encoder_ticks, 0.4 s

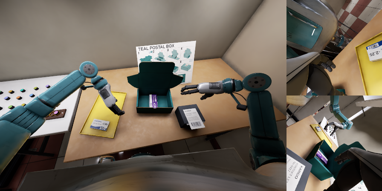R joints 4 36 20 117 84 -88 -64, 396 -303 1001, 32 17 -93, 26 93 25, 96, tips 15 -12 123, 21 105 124, 4 106 126. L joints 56 32 -56 93 99 -95 -110, 393 103 959, 12 -31 -94, 92 39 -1, 76, tips 15 -1 125, 21 -92 125, 4 -92 125. Torso joints 369. Base. Head -6 54. Camera 121 -7 1416, 59 -6 -81, -10 -99 0
2098,2453,2273,3376,3005,1047,1316,96,15,-12,123,21,105,124,4,106,126,2682,2411,1407,3104,3179,967,797,76,15,-1,125,21,-92,125,4,-92,125,369,0,0,2048,1982,2661

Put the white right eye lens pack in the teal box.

2098,2453,2272,3376,3004,1047,1316,96,15,-13,123,21,105,124,4,106,126,2697,2483,1350,3093,3210,866,576,76,15,-1,125,21,-92,125,5,-92,125,369,0,0,2048,1982,2661
